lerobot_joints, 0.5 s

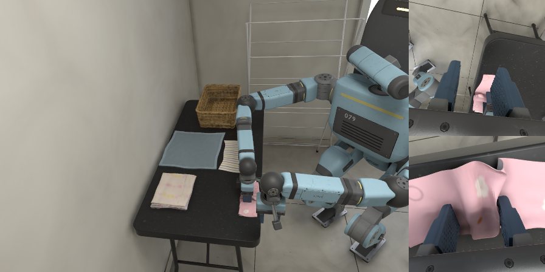R joints 85 28 -96 80 -93 81 -84, 685 -163 754, 0 0 -100, 69 73 0, 50. L joints 89 5 -76 45 80 -100 -96, 788 70 912, 0 0 -100, 71 -70 0, 41. Torso joints 108. Camera 1287 515 1783, -41 -69 -60, -82 57 -9
{"right_j1.pos": 85.2, "right_j2.pos": 27.9, "right_j3.pos": -96.1, "right_j4.pos": 79.9, "right_j5.pos": -92.8, "right_j6.pos": 81.0, "right_j7.pos": -84.2, "right_grip.pos": 54, "left_j1.pos": 89.3, "left_j2.pos": 5.2, "left_j3.pos": -76.1, "left_j4.pos": 45.4, "left_j5.pos": 79.8, "left_j6.pos": -99.5, "left_j7.pos": -95.6, "left_grip.pos": 43, "t1.pos": 107.9}

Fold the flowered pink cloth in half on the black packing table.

{"right_j1.pos": 86.1, "right_j2.pos": 28.2, "right_j3.pos": -95.6, "right_j4.pos": 80.7, "right_j5.pos": -92.3, "right_j6.pos": 82.0, "right_j7.pos": -83.6, "right_grip.pos": 31, "left_j1.pos": 89.3, "left_j2.pos": 5.3, "left_j3.pos": -76.1, "left_j4.pos": 45.6, "left_j5.pos": 79.8, "left_j6.pos": -99.5, "left_j7.pos": -95.5, "left_grip.pos": 43, "t1.pos": 107.8}
